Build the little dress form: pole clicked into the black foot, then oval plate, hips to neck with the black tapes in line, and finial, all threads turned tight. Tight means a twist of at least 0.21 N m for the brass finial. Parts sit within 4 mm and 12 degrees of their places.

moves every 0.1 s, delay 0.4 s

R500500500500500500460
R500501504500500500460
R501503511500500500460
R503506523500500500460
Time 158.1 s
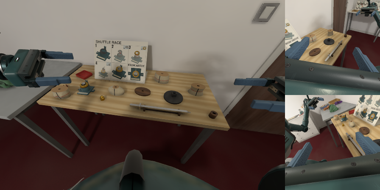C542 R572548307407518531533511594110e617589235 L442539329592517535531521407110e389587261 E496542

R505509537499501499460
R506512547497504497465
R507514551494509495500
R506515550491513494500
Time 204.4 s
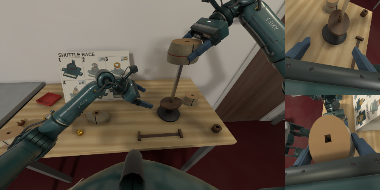C542 R535538345427565480474500597089e607541298 L506588342574564521527500404105e415585287 E496542

R500542500
R501542500500501499500
R501541500
R500540500
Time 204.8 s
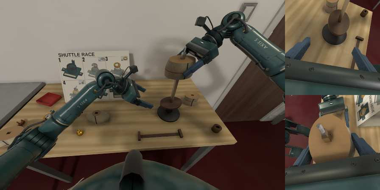C542 R535556345426565480474500597089e610549295 L506588342574564521527500404105e415585287 E496542

R500540500
R501537500
R501532500
R500526500
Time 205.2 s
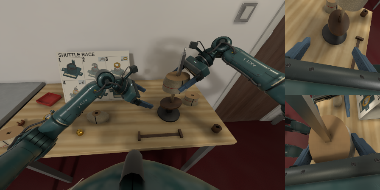C542 R535574345427565481475500597089e612556292 L506588342574564521527500404105e415585287 E496542

R500520500
R500513500
R500507500
R500504500
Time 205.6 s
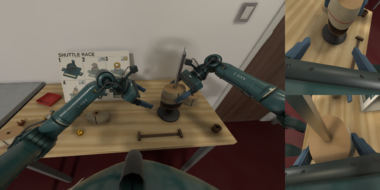C542 R535589345427565480474500597089e611561290 L506588342574564521527500404105e415585287 E496542

hold
hold
R500504500500500499510
R500504500500500499508
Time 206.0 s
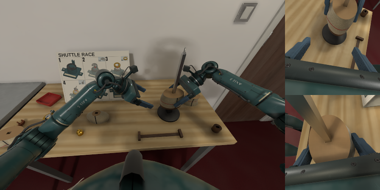C542 R535593345426565481475500597089e611562290 L506588342574564521527500404105e415585287 E496542

hold
hold
R503497501500500500513
R507493502
R515486504
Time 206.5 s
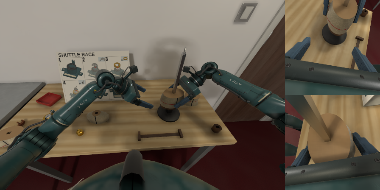C542 R535594345427565481475500597097e611562290 L506588342574564521527500404105e415585287 E496542

R524478506
R527476507
R522481506
R514488504
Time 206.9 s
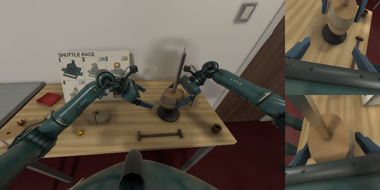C542 R537592346427565480474500597110e612561290 L506588342574564521527500404105e415585287 E496542

R506495501
hold
R500500500
hold
